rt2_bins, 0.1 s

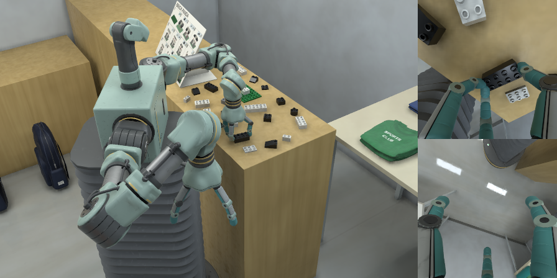R 278 -442 1246, 0 0 -100, 89 46 0, 142, tips 0 -82 147, 71 41 147, -71 41 147. L 336 217 973, 0 0 -100, 94 35 0, 40, tips 0 65 146, 5 -8 144, -5 -8 144. Base. Camera 371 -1242 2048, -7 80 -59, 100 5 -5

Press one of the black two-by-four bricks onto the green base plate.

0 128 128 128 128 128 128 0 128 128 128 128 128 128 128 128 128 129 138 135 128 128 130 210 128 129 129 128 128 128 128 128 128 128 128 128
